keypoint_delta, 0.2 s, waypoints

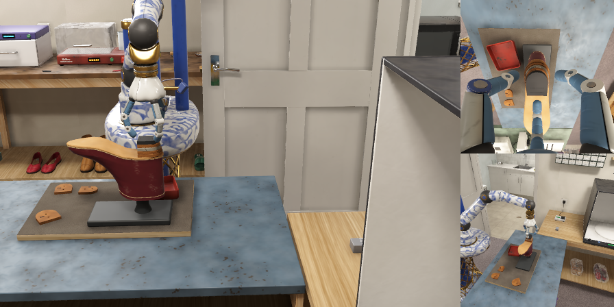R -210 458 1286, 0 100 0, -46 0 -89, 67, tips 0 -42 147, 36 21 147, -36 21 147. Base. Camera 721, 0 37 93, 100 0 0

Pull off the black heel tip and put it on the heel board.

R499517501501501503498500495t500500500i500500500m500500500 B500500500
